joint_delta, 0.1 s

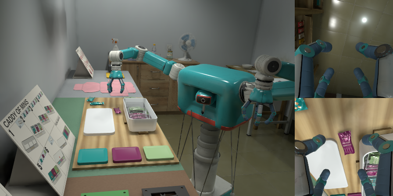R joints 100 91 -85 101 114 -80 -70, 472 -391 911, 9 18 -98, -17 97 16, 81, tips 0 -48 123, 47 0 123, 0 47 123, -47 0 123. L joints 96 110 -65 116 -63 104 -116, 335 443 990, 0 0 -100, -85 -52 0, 57, tips 0 35 123, 35 0 123, 0 -35 123, -35 0 123. Torso joints 285. Base. Camera 1209 865 1323, -59 -75 -30, -80 60 5

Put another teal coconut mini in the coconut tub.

R509482480442487470669501t500500500i500500500m500500500r500500500 L500500500500500500500499t500499500i500500500m500500501r500500500 B500500500
